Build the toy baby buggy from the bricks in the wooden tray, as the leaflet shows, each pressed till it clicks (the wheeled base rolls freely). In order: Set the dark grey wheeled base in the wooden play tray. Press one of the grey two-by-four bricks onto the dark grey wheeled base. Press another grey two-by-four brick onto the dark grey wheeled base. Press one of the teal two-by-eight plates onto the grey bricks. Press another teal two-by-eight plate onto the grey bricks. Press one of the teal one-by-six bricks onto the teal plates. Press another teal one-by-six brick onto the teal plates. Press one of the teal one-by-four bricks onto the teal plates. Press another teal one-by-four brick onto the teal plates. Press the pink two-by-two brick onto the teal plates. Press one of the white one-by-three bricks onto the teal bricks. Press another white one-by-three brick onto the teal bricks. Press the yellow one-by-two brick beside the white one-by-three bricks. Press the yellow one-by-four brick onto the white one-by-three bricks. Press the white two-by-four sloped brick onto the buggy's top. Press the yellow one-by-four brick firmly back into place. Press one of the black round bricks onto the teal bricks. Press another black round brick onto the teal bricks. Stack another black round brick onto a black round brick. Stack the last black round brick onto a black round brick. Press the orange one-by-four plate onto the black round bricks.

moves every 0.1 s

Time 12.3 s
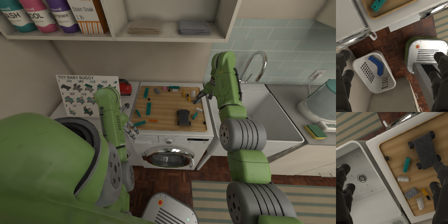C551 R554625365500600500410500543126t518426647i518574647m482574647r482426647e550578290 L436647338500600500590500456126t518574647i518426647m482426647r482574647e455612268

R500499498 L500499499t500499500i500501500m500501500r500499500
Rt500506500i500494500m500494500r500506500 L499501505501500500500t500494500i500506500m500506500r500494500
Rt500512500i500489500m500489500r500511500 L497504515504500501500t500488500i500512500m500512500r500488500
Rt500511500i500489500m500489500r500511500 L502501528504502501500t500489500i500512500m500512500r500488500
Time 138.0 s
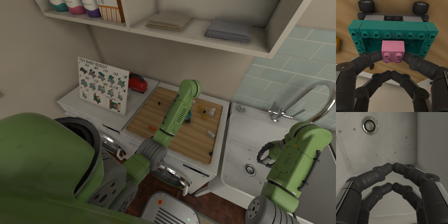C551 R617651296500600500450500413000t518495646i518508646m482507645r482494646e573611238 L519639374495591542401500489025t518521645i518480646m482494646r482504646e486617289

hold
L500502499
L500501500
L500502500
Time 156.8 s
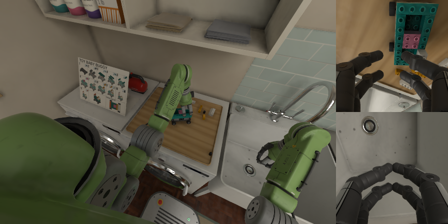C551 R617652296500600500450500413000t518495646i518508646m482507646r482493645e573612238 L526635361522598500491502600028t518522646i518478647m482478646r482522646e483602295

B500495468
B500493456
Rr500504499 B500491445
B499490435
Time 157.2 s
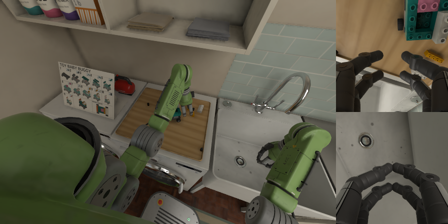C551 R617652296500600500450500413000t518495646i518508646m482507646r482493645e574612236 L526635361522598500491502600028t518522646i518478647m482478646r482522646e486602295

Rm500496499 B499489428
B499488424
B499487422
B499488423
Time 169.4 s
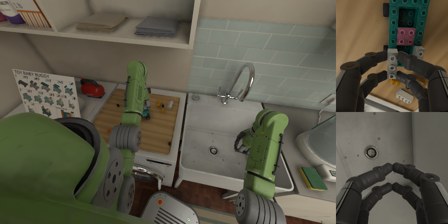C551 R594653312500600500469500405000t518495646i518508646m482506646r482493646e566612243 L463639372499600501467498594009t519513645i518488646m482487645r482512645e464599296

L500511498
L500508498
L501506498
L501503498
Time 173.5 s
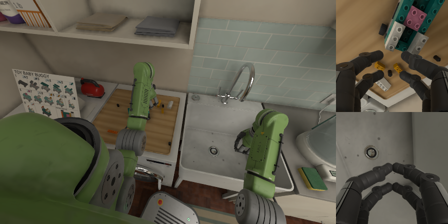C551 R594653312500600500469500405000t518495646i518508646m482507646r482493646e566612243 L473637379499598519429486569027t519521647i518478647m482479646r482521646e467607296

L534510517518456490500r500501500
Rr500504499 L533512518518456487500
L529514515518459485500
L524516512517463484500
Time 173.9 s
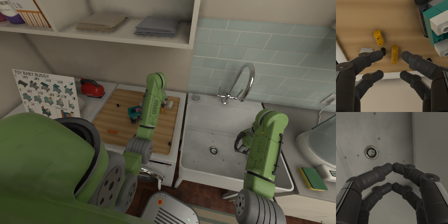C551 R594653312500600500469500405000t518495646i518508646m482506646r482493646e566612243 L485642387498591542401492513028t519522647i518478647m482478647r482522646e472621294

L519519508512475488500
L514522506506489494500
L507515503
L502506500
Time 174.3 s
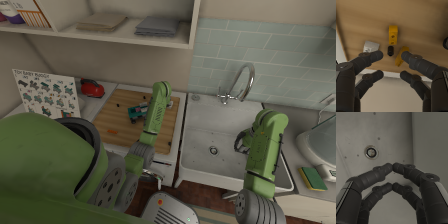C551 R594653312500600500469500405000t518495646i518508646m482506646r482494646e566612243 L490649390498587548400500496028t519522647i518478647m482478647r482522646e474628291

L501500499500500500500
L501500498
L501501498e496506507
L500509498e495509504
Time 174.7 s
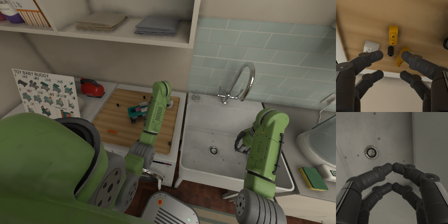C551 R594651312500600500469500405000t518495646i518508646m482506646r482494646e566610243 L490648390498587548400500496028t519522647i518478647m482478647r482522646e474627292

L499517499e494508500
L500521499
L500521499
Rr500503498 L501517498
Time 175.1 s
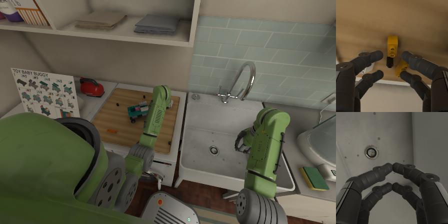C551 R594651312500600500469500405000t518495646i518508646m482506646r482494646e566611243 L490656390498588548400500496028t519522647i518478647m482478647r482522646e473630290

L500511498
hold
Rm500497499
hold
Lt500495500i500505500m500505500r500496500
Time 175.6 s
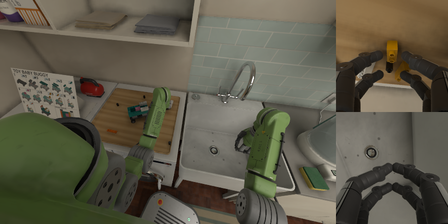C551 R594651312500600500469500405000t518495646i518508646m482506646r482493645e566611243 L490658390498588548400500496027t519521647i518478647m482478647r482522646e473631289

hold
Lt500495500i500505500m500505500r500496500
Lt500495500i500505500m500505500r500496500
Lt500495500i500505500m500505500r500496500
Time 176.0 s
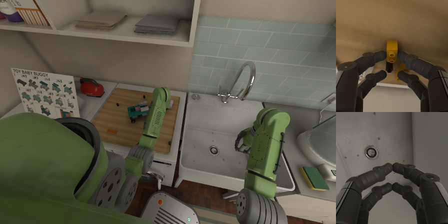C551 R594651312500600500469500405000t518495646i518508646m482506646r482493645e566611243 L490658390498588548400500496015t519515647i518484647m482485647r482517646e473631289

Lt500495500i500505500m500505500r500496500
Lt500500499i500501500m500505500r500496500
L501501499t500500499i500500499m500505500r500496500
Lm500505500r500496500
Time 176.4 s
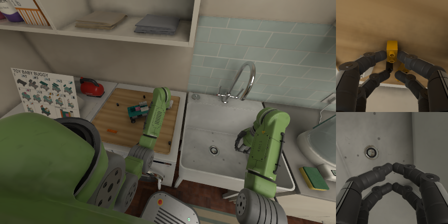C551 R594651312500600500469500405000t518495646i518508646m482506646r482493645e566611243 L490658390498588548400500496014t519515646i518485647m482490647r482512646e473631289

Lm500505500r500496500
Lm500505500r500496500
Lr500496500
Rr500504499 Lr500495500
Lm500502499r500499500
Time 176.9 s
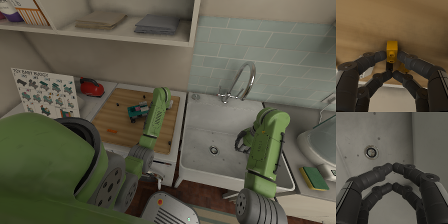C551 R594651312500600500469500405000t518495646i518508646m482506646r482493646e566611243 L490658390498588548400500496014t519514646i518484647m482494647r482508647e473631289

Lt500489495i500517493m500517491r500484492
Ri500496498 Lt500478489i500531483m500531479r500470480
Lt500472483i500539474m500539469r500462471
Lt500473484i500538475m500538470r500463472
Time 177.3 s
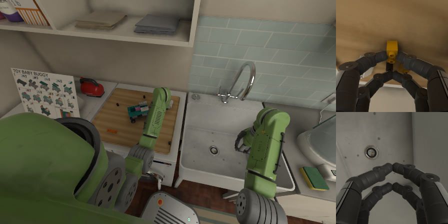C551 R594651312500600500469500405000t518495646i518508646m482507646r482494646e566611243 L490658390498588548400500496009t519512645i518487645m482497645r482506645e473631289

Li500538476m500538471r500463473
Lt500474485
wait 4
L501500499
hold
hold
hold
Ri500497499 L499486498
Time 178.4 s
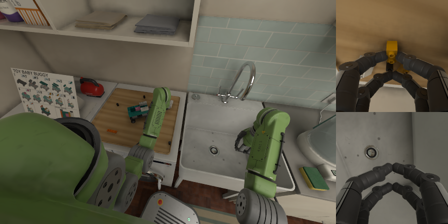C551 R594651312500600500469500405000t518495646i518508646m482507646r482494646e566611243 L490658390498588548400500496009t519512645i518487645m482497645r482506645e473631289

L495472497500499500500
L483459495497495499500
L469454492494490499500
L459453489493487498500
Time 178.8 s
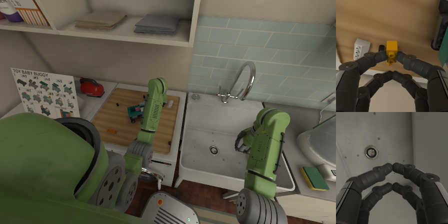C551 R594651312500600500469500405000t518495646i518508646m482507646r482494646e566611243 L482643388496589545401501489009t519512645i518487645m482497645r482506645e472625293

L455459488493485499500
L459472489493486499500
L466484490494488500500
L479498493496493500500
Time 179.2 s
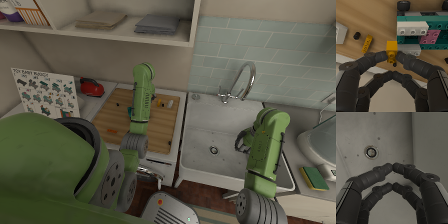C551 R594651312500600500469500405000t518495646i518508646m482507646r482494646e566611243 L465631384490593535404501471009t519512645i518487645m482497645r482506645e468617298

L492506496
L499506497
L501502498
L501500498500500501500
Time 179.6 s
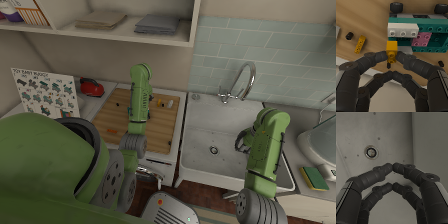C551 R594651312500600500469500405000t518495646i518508646m482507646r482494646e566611243 L463633383489594534405501468009t519512645i518487645m482497645r482506645e467617297

hold
hold
L501503498499500500500
L500505499498500500500
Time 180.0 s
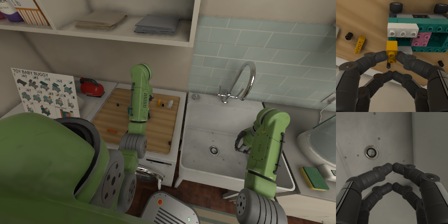C551 R594651312500600500469500405000t518495646i518508646m482507646r482494646e566611243 L463633383489594533405500469009t519512645i518487645m482497645r482506645e467617297

L500505499
L501504498
L501503498
hold
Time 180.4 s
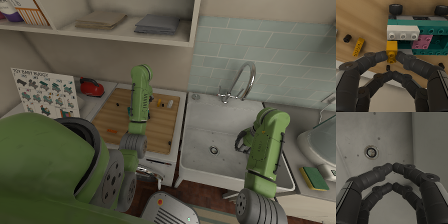C551 R594651312500600500469500405000t518495646i518508646m482507646r482494646e566611243 L463635384489594532405499468009t519512645i518487645m482497645r482506645e467618297

L501501499
L501501499
L501501499501500500500
L501501498502500500500
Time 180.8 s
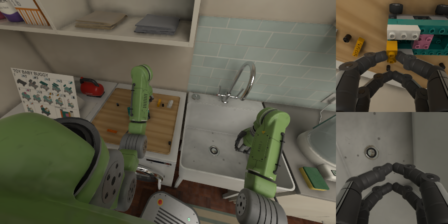C551 R594651312500600500469500405000t518495646i518508646m482507646r482494646e566611243 L463635384489594532405500469009t519512645i518487645m482497645r482506645e467618297

L501502497505500502500
L501503496508500503500
Ri500496498 L502503495509500503500
L502503495509500503500
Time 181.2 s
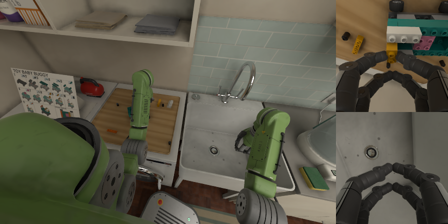C551 R594651312500600500469500405000t518495646i518508646m482507646r482494646e566611243 L463636383486590541405500468009t519512645i518487645m482497645r482506645e467623293

L502503496
L501504497502500501500
L501505498
L501506498
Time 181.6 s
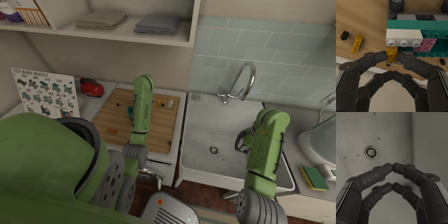C551 R594651312500600500469500405000t518495646i518508646m482507646r482494646e566611243 L463638383485588546405500469009t519512645i518487645m482497645r482506645e467626289

hold
hold
hold
hold
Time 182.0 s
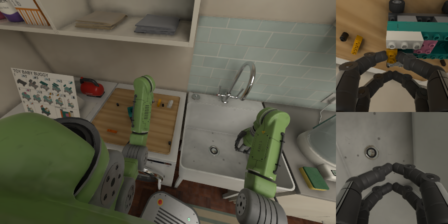C551 R594651312500600500469500405000t518495646i518508646m482507646r482494646e566611243 L463639383485588546405500469009t518512645i518487645m482497645r482506645e467626289

hold
L501503499
L501504499
L501506498
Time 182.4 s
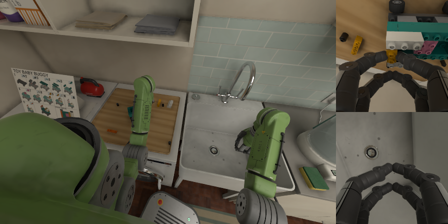C551 R594651312500600500469500405000t518495646i518508646m482507646r482494646e566611243 L463639383485588545405500469009t518512645i518487645m482497645r482506645e467627289

Ri500497499 L501506498
hold
hold
L501502499
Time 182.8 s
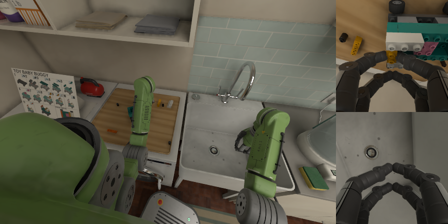C551 R594651312500600500469500405000t518495646i518508646m482507646r482494646e566611244 L463640383485588546405500469009t518511645i518487645m482497645r482506645e467627289

L501500499t500480490i500530483m500530480r500471481
Lt500493497i500511496m500511495r500489495
Lt500501500i500500501m500499500r500501500
Lt500501500i500499500
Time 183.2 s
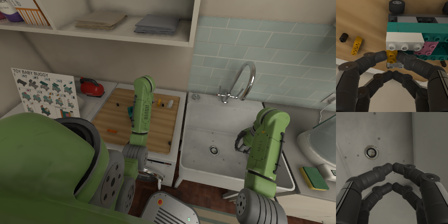C551 R594651312500600500469500405000t518495646i518508646m482507646r482494646e566611243 L463639383485588545405500469011t518513645i518486646m482496646r482508646e467627289

Lt500501500i500499500m500499500r500501500
Lt500502499i500498499m500499499r500501499
Lt500506500i500495500m500493500r500506500
Lt500508501i500492500m500487500r500510500
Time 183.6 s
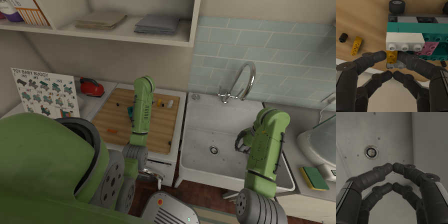C551 R594651312500600500469500405000t518495646i518508646m482507646r482494646e566611243 L463640383485588545405500469018t518516645i518483646m482493646r482510645e467627289

Li500495501m500487501r500510501
Lt500502501i500499501
L501497498t500499501
L501488498m500498500
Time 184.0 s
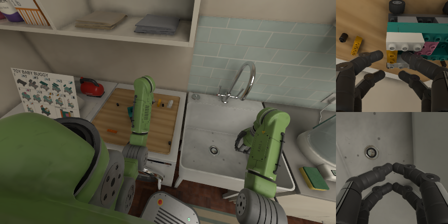C551 R594651312500600500469500405000t518495646i518508646m482507646r482494646e566611243 L463639383485588545405500469027t518521646i518479647m482481647r482519646e467627289

L502479500500501500500t500498500i500502500m500499500
L510479510498507500500m500501500
L519487522496513500500m500501500
L527505532495519500500
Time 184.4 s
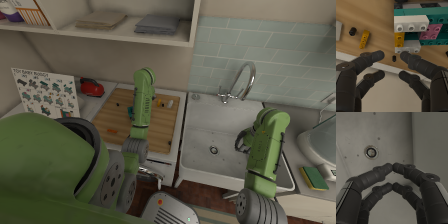C551 R594651312500600500469500405000t518495646i518508646m482507646r482494646e566611244 L467632388489589544403499478024t518520647i518480647m482481647r482520646e468621296

L530522537495522500500
L531531538496523500500
Rt500503499 L529532535498522499500
L523527526499517498500
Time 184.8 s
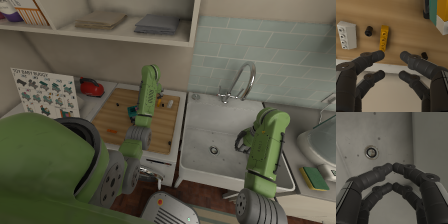C551 R594651312500600500469500405000t518495646i518508646m482507646r482494646e566611243 L479643403502592539400498509023t518520646i518480647m482481647r482520646e471617307

L517520518500512498500
Ri500496498 L510510508501507499500
L504504501
hold
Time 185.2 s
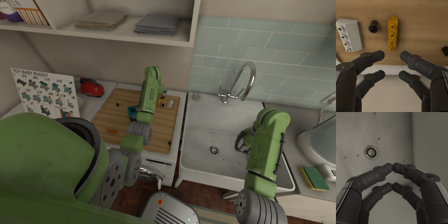C551 R594651312500600500469500405000t518495646i518508646m482507646r482494646e566611243 L484648408508592538402500520023t518520646i518480647m482481647r482520646e471616311

hold
L500509499
L500517499
L501522498
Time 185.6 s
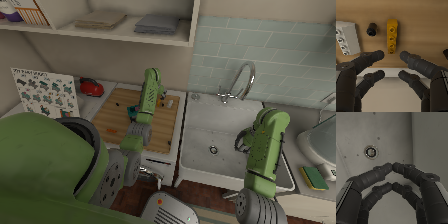C551 R594651312500600500469500405000t518495646i518508646m482507646r482494646e566611243 L484652409508592538402500520023t518520646i518480647m482481647r482520646e471618310

L501521498
L501517498
L500511497
hold
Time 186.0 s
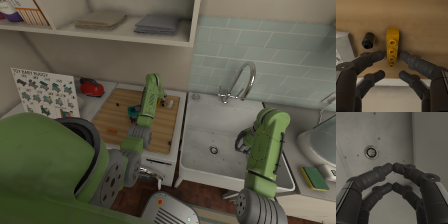C551 R594651312500600500469500405000t518495646i518508646m482507646r482494646e566611243 L484659408508592538402500520023t518520646i518480647m482481647r482520646e471620309

L501501498
hold
Lt500495500i500505500m500505500r500496500
Rt500502499
Ri500497499 Lt500495500i500505500m500505500r500495500
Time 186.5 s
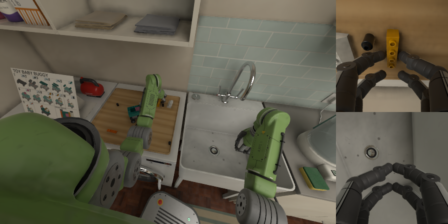C551 R594651312500600500469500405000t518495646i518508646m482507646r482494646e566611243 L484659408508592538402500520017t518516646i518484647m482484647r482517646e471620308

Lt500495500i500505500m500505500r500495500
Lt500495500i500502500m500505500r500495500
Lt500501500i500500499m500505500r500495500
Lm500505500r500495500
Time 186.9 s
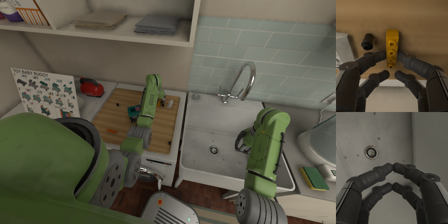C551 R594651312500600500469500405000t518495646i518508646m482507646r482494646e566611243 L484659408508592538402500520014t518514647i518484647m482489647r482512646e471620309

Li500501499m500505500r500495500
Lm500505500r500495500
Lr500495500
Lt500488495i500515494m500515492r500486493
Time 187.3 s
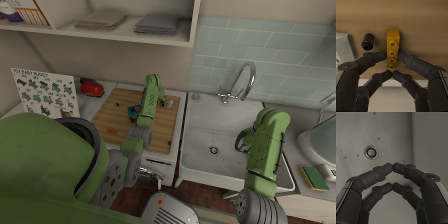C551 R594651312500600500469500405000t518495646i518508646m482507646r482494646e566611243 L484659408508592538402500520015t518515647i518485646m482494647r482507647e471620308

Lt500477489i500530484m500529481r500471481
Lt500470483i500540474m500539470r500462470
Lt500472484r500463472
hold
hold
